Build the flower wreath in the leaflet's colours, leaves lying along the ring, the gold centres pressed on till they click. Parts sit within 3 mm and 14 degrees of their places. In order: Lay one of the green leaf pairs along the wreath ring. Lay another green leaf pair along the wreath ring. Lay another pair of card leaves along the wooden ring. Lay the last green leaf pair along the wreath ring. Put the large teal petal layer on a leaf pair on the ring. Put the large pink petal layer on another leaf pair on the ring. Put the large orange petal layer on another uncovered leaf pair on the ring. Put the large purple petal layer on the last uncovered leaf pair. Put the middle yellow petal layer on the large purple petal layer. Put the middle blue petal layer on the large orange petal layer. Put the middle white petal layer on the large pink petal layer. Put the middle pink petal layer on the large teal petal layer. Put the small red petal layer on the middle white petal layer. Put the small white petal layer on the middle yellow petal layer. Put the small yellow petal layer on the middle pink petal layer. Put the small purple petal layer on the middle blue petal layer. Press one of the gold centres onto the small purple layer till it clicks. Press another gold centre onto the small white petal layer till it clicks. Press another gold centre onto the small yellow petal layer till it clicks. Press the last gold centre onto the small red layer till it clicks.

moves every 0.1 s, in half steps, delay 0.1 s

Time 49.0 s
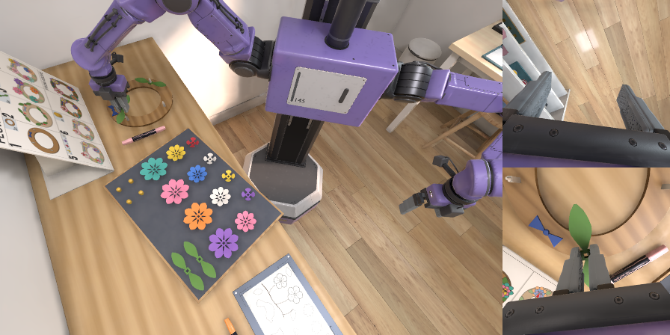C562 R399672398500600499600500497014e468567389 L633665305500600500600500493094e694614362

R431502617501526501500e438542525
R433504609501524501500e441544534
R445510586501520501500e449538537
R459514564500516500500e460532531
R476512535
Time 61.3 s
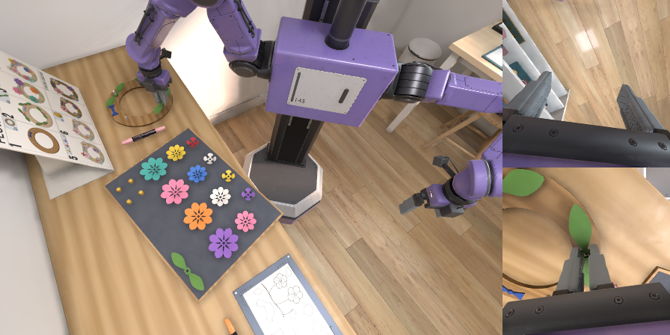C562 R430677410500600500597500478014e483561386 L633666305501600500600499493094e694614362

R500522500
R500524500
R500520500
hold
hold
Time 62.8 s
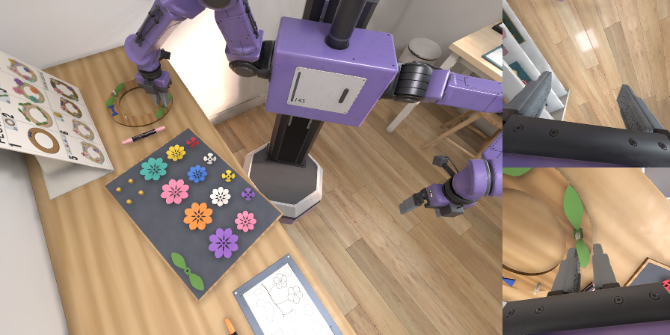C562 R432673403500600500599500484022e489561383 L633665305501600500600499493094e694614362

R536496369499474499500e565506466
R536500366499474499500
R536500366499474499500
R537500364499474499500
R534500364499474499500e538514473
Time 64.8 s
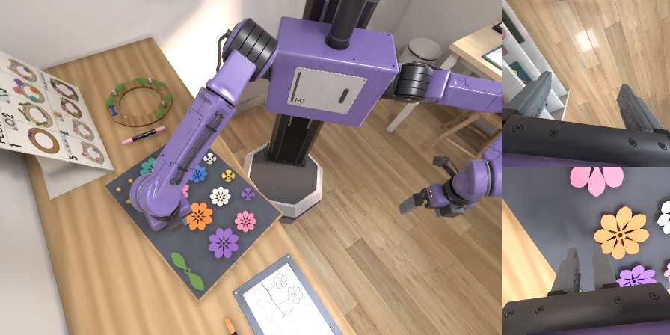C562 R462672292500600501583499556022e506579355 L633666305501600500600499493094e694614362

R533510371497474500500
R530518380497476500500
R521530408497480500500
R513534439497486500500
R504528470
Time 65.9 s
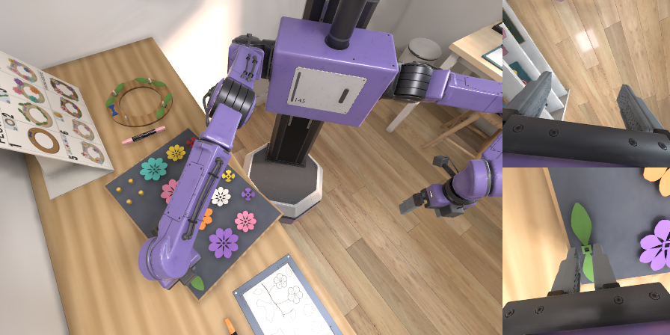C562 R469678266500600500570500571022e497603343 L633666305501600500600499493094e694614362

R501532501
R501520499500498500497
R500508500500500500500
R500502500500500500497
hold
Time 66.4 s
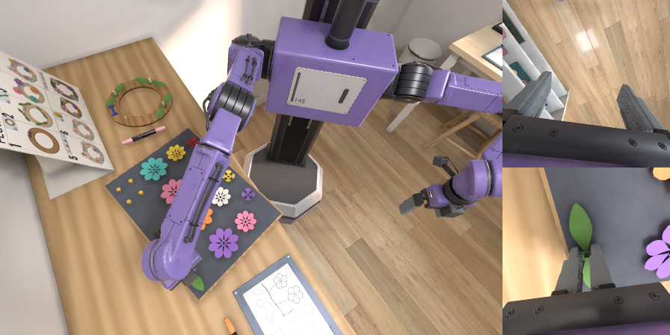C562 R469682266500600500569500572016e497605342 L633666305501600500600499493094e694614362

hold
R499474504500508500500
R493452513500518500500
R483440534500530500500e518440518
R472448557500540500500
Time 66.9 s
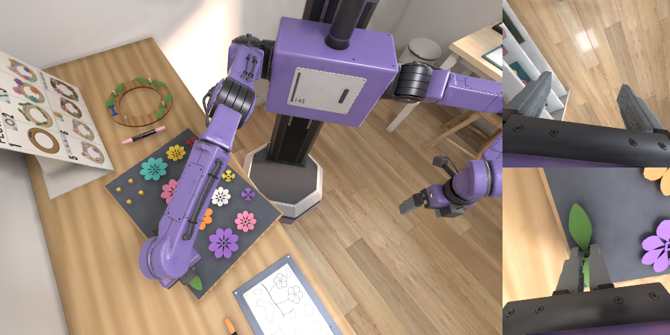C562 R469678267500600500574500568014e497603343 L633666305501600500600499493094e694614362

R463466573500546500500
R457480582500550500500
R455492585500550500500
R453498586500550500500
R455500588500548500500
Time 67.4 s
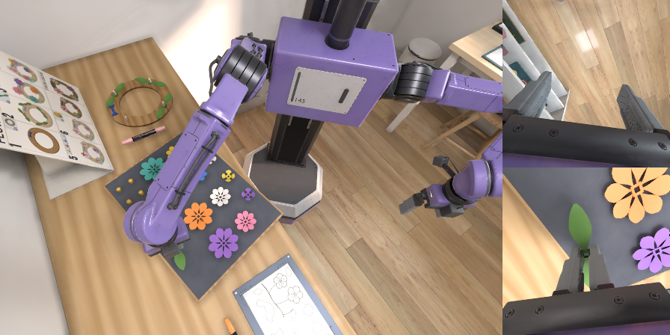C562 R461672282500600499592500540014e501589349 L633666305501600500600499493094e694614362

R455500588501548499500
R456498586501550499500e508468523
R456500586503550500500
R456500586501550501500
R456500586501548501500
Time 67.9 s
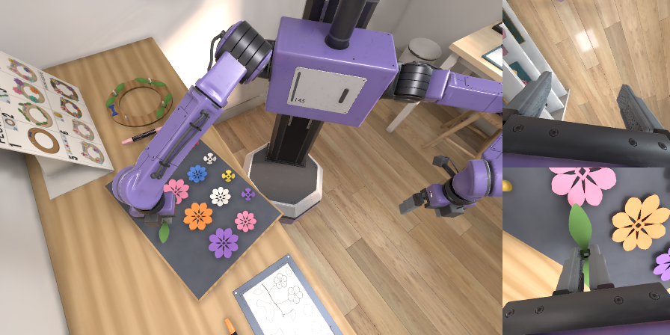C562 R451672300500600500600500505014e503580354 L633665305501600500600499493094e694614362

R455500588500548500500
R455500588500548500500
R453500586500550500500e493484516
R456500586501550499500e493488513
R455498585501550499500
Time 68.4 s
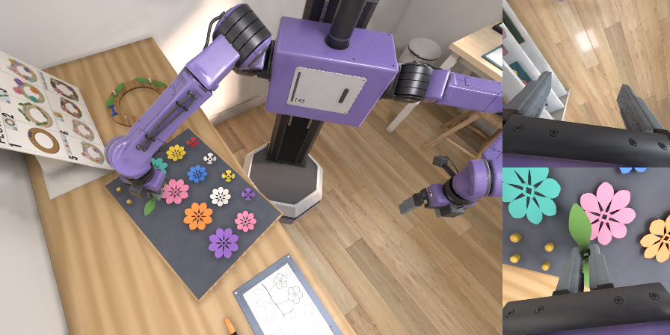C562 R442672318500600499595500470014e502575359 L633666305501600500600499493094e694614362

R455498585501548501500
R455500585501548501500
R456500586501548501500
R456500586500550500500
R456500586500550500500e477496508
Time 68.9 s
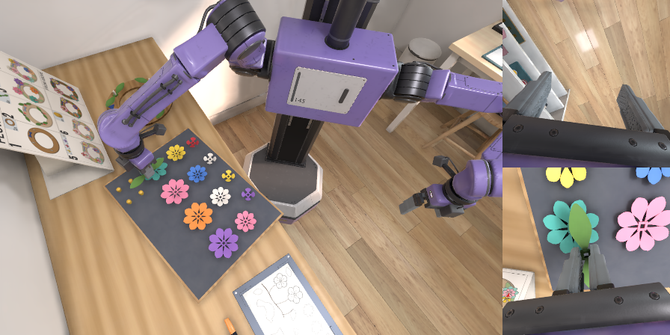C562 R432672336500600500579500438014e499573361 L633666305501600500600499493094e694614362

R455500588500550500500
R455500588500548500500
R456500586501548499500
R456500586501548499500
R456500586501550501500
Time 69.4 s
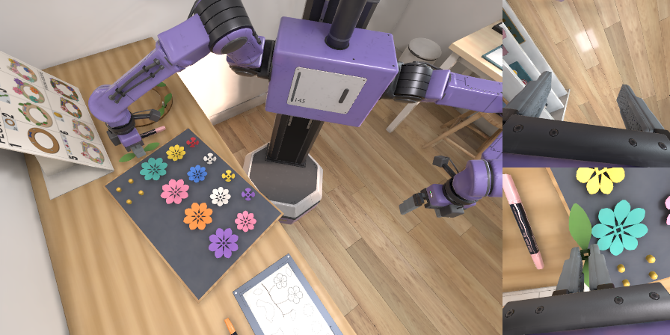C562 R423672353500600499552499415014e493572364 L633666305501600500600500493094e694614362

R453500586501550501500e465506507
R455500585501550501500e462508507
R455500585500548500500e458508508
R456500586500548500500
R455500588500550500500
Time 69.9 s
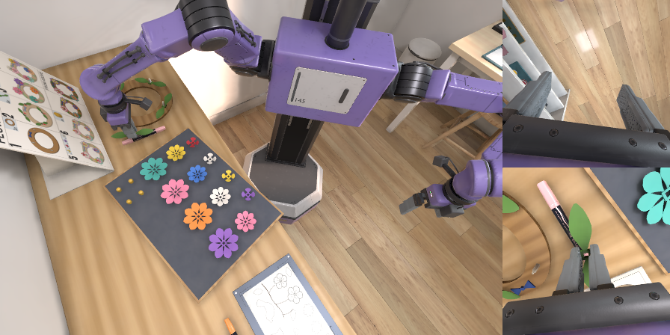C562 R413672371500600500519500402014e485572366 L633665305500600500600500493094e694614362

R455502588501550501500
R457504585501548501500
R463508573501542501500
R469512559500534500500
R480510537500522500500
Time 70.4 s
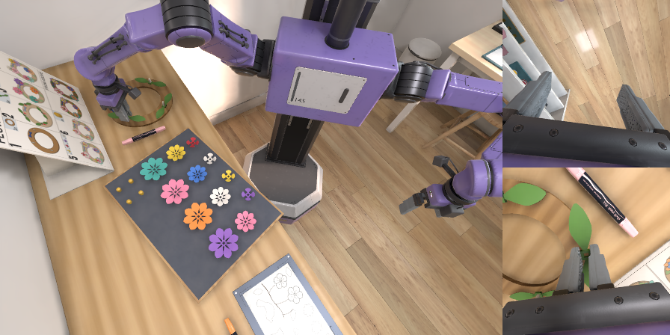C562 R404673388500600500485500401014e475574370 L633666305501600500600500493094e694614362

hold
R497502506
hold
hold
hold
R496504501
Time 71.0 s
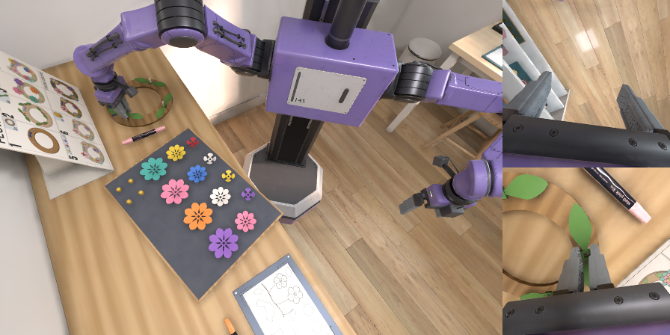C562 R402674392500600500478500402014e471575372 L633666305501600500600499493094e694614362

R492510503
R492514503
R494516503
R497516500
R500518500e493512493
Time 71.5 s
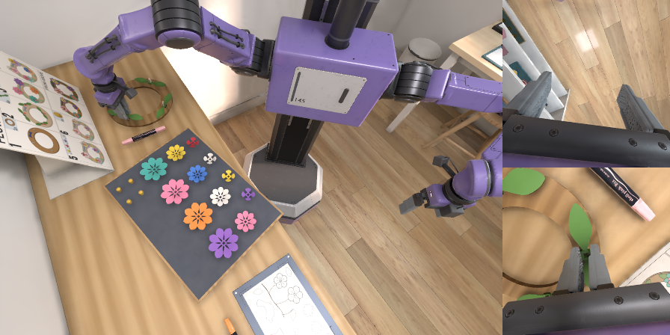C562 R401676392500600500478500402014e469576372 L633665305501600500600499493094e694614362

R500520500
R500522500
R500524500
R500522500
R500516500
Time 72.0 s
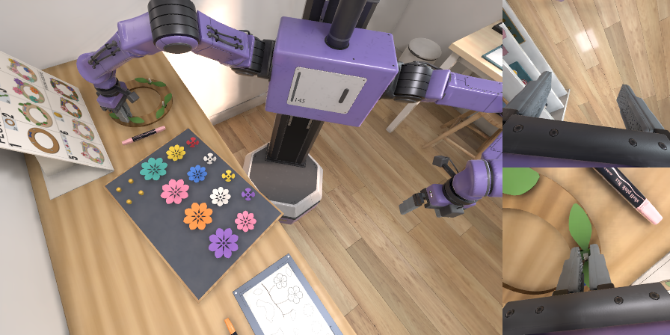C562 R401681392500600500478500402014e467579371 L633665305501600500600499493094e694614362

hold
hold
hold
R500500500500502500508
R500494500
R500470500500500500500
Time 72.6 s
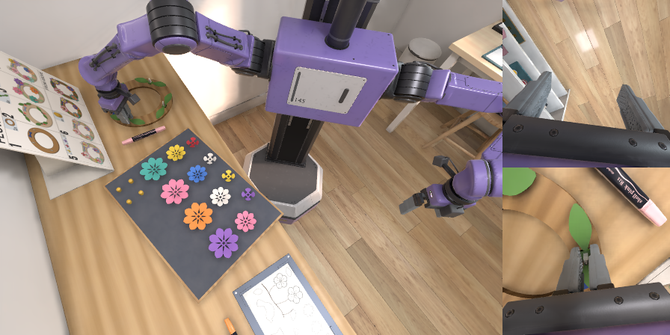C562 R401682392500600500478500402022e467579371 L633665305501600500600499493094e694614362

R504446493500496500500
R524438465500484500500
R547448431500474500540
R564468400500464500540e585478466
R574484387500462500540
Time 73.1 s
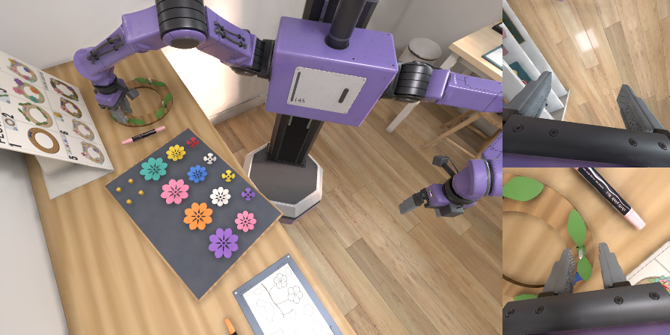C562 R404674387500600500485500401052e474575370 L633665305501600500600499493094e694614362

R575494383501460499532
R577500381501460499500
R577500381500460500500
R578502383499460499500e571500477
R575508386499462499500
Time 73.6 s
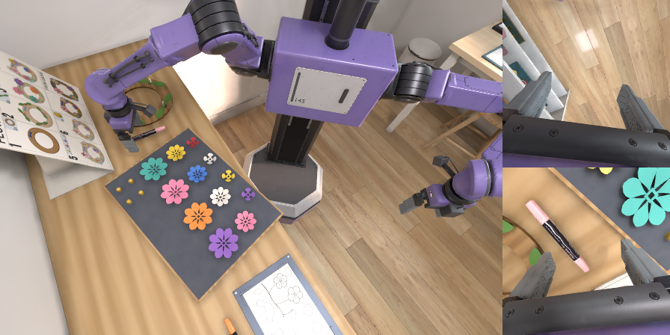C562 R419672363499600501513501401094e491573364 L633665305501600500600499493094e694614362

R569518394499464499500
R552530417499468499500
R535536445499476499500
R518528470499486499500
R507516487
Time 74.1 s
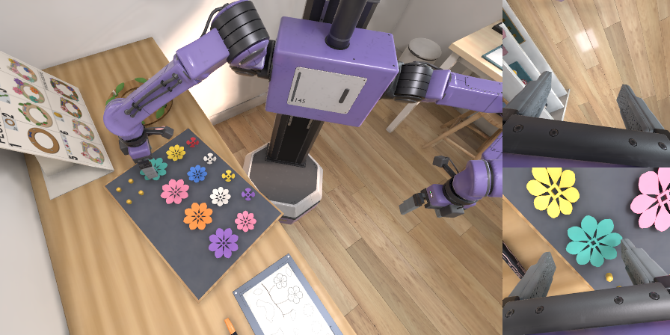C562 R433676344500600500537500407094e501574360 L633666305501600500600499493094e694614362

R501506496500498500500
hold
hold
hold
R501514501
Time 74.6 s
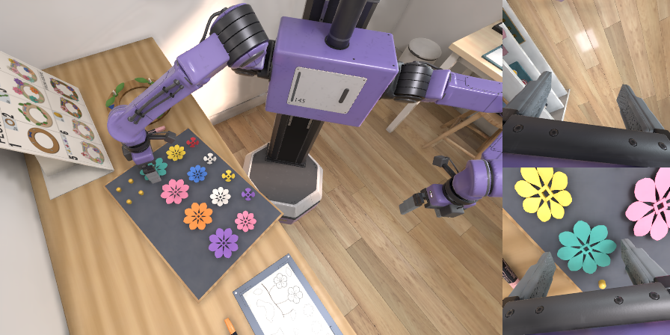C562 R434678342500600500539500408094e501575359 L633666305501600500600499493094e694614362

R501526501500500500497
R501528501
R500518500
R500508500500500500497
hold
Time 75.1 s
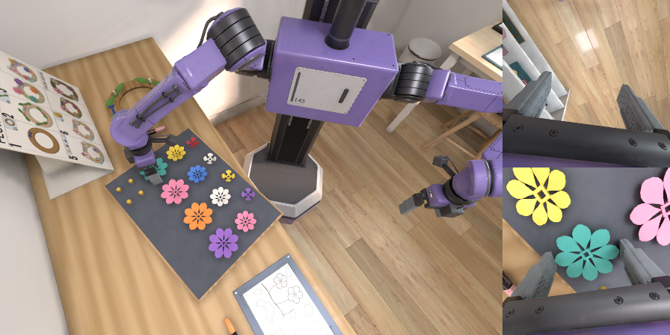C562 R434682342500600500539500408088e499576358 L633666305501600500600499493094e694614362

R500500500500500500497
hold
hold
R500500500500500500497
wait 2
R500500500500500500497
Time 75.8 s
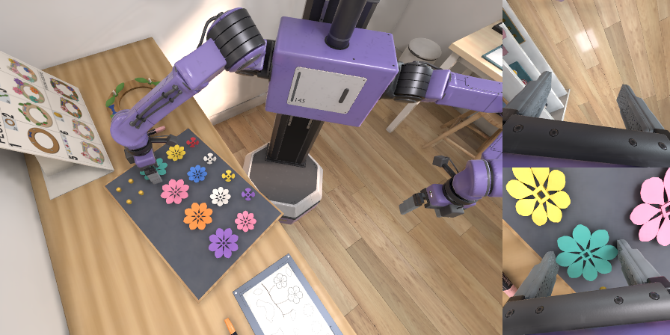C562 R434682342500600500539500408084e499577358 L633666305501600500600499493094e694614362

hold
hold
R500476506500496500500e513492507
R500452514500492500497e520480517
R499438547500486500500e521466533
R498444583500480500500e514458542
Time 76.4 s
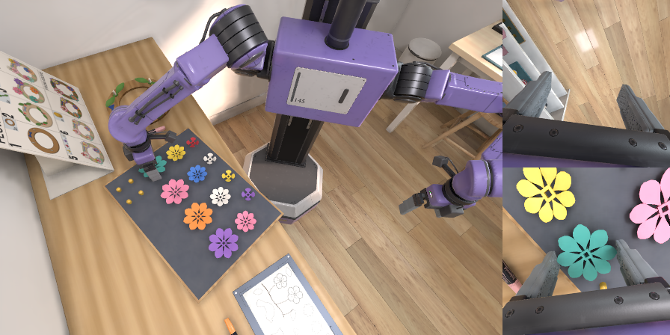C562 R434678343500600500542500409081e500575359 L633666305501600500600499493094e694614362

R497464613500474500500e503458548
R496482626500472500497e491460548
R496496632500472500500e482466547
R497500633500472500500e476468547
R498502634501472499500e472472548
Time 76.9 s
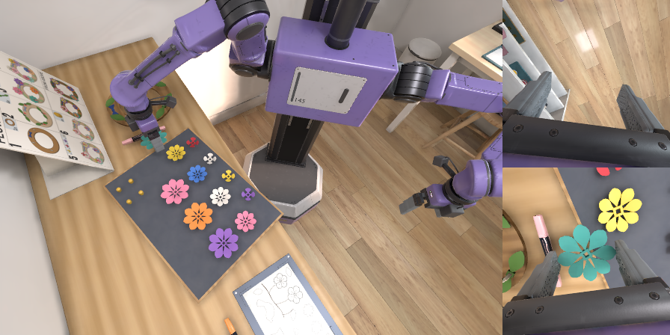C562 R433671366500600499558500418079e501567368 L633665305501600500600499493094e694614362

R498500634501472499500e469474551
R497500633503472500500e466476554
R497500633501472501500e465476555
R497504630501472501497e462486544
R497506622501474501508e459496530
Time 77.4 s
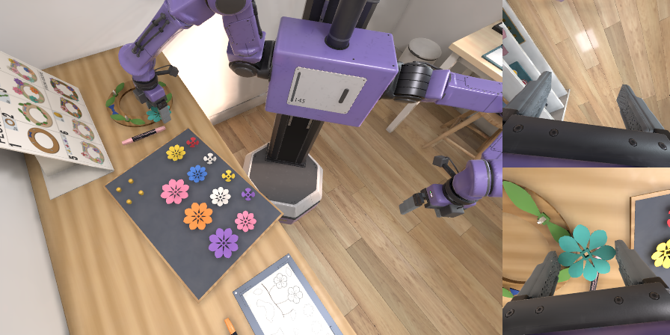C562 R432671394500600499573499432079e494561380 L633665305501600500600500493094e694614362

R498512600503478500500e460506511
R497514574503484500500e466510500
R499510544e475510494
R499506521e487506496
Re496502496
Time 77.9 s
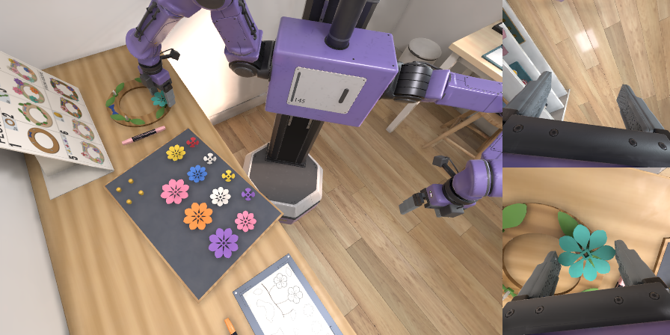C562 R432674411500600500581500441078e486561383 L633665305501600500600499493094e694614362

hold
hold
R496504496
R492508494
R492514494
R496516496
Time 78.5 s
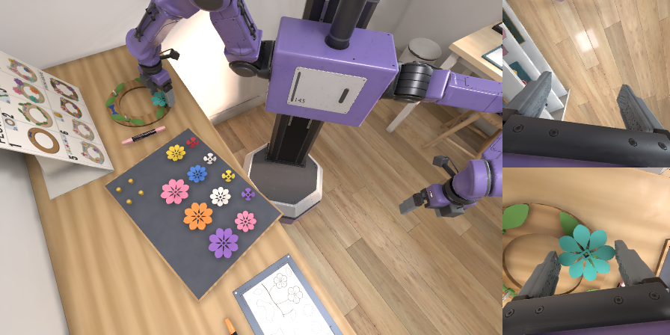C562 R431674411500600500581500442078e485562383 L633666305501600500600499493094e694614362

R499518499
R500518500
R500522500
R500526500
R500524500
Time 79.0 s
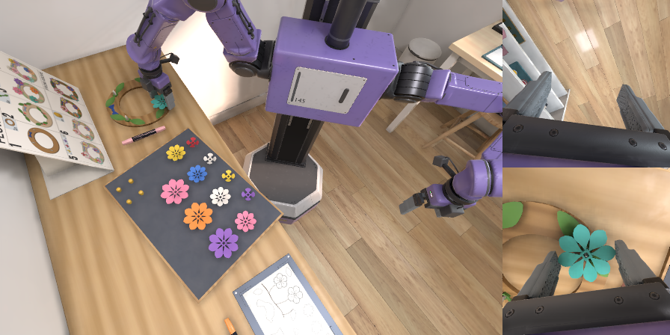C562 R430678411500600500581500442078e482562383 L633666305500600500600500493094e694614362

hold
R500504500500500500508
R500500500500500500508
R500498500500500500508
R500500500500500500508
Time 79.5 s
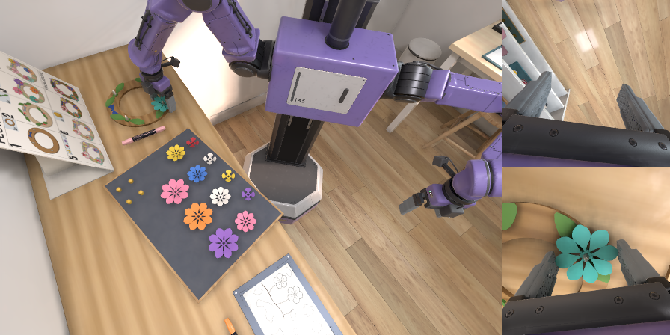C562 R430681410500600500581500441084e480563384 L633666305501600500600499493094e694614362

R500500500500500500508
hold
R500500500500500500508
hold
R500500500
hold
R500500500500500500510
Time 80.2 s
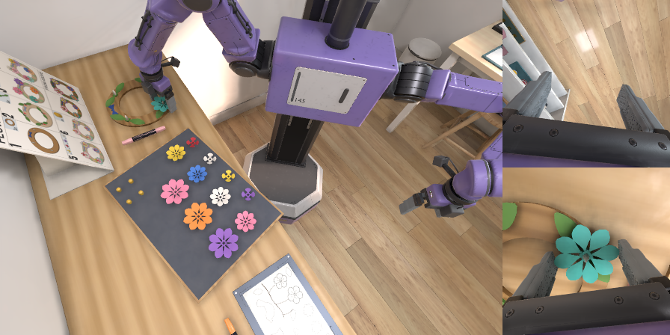C562 R430681410500600500581500441087e480563384 L633666305501600500600499493094e694614362

R500498500
R500494500
R500472497
R504452487500502500500
R513448453500508500500e568494463
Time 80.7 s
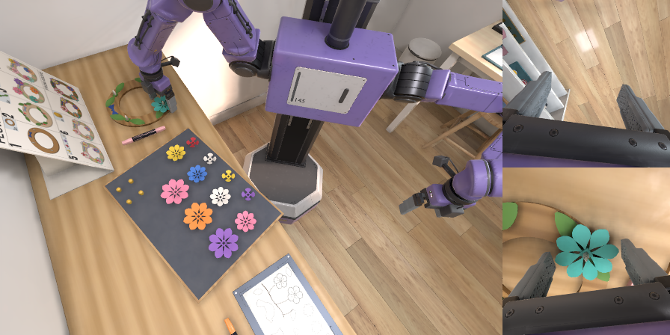C562 R430680410500600500581500441094e481563384 L633665305501600500600499493094e694614362

R523458415500516500500e579502449
R528478387500520500500e582510444
R531490376500522500500e578516448
R533498371499522499500e574518452
R534500370499522499500e568520458
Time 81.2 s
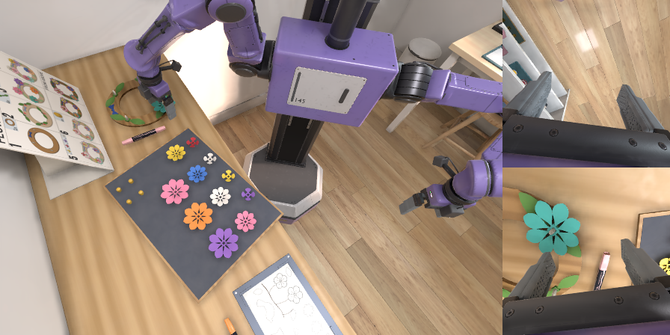C562 R435672394499600501575501434094e497563375 L633666305501600500600499493094e694614362

R534500370499522499500e565522463
R534500370497522500500e561524468
R534502370499522499500e548516480
R534502370499522499500e528502497
R533502369499522499500e514496506
